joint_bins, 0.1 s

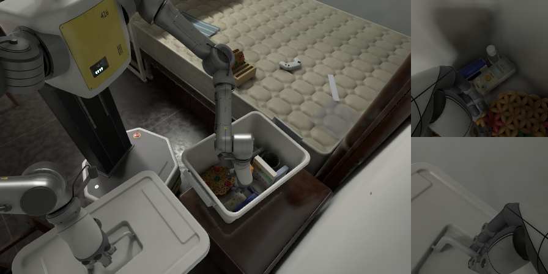R joints 75 110 -98 134 -135 54 -90, 413 -457 349, 0 0 -100, 89 -45 0, 3, tips 17 40 134, 25 58 136, 6 59 135, -11 47 60. L joints 55 18 -83 69 58 -52 36, 609 -12 59, -37 13 -92, -75 54 38, 24, tips 15 -31 134, 25 -71 136, 7 -70 135, -11 -43 71. Torso joints 621. Base. Camera 689 -494 993, -24 56 -79, 91 41 1

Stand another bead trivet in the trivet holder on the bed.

128 128 128 128 128 128 128 0 128 128 128 128 128 128 128 128 128 128 128 128 129 128 135 122 149 124 110 50 128 128 128 128 128 128 128 128 128 128 128 128 128 128 128 128
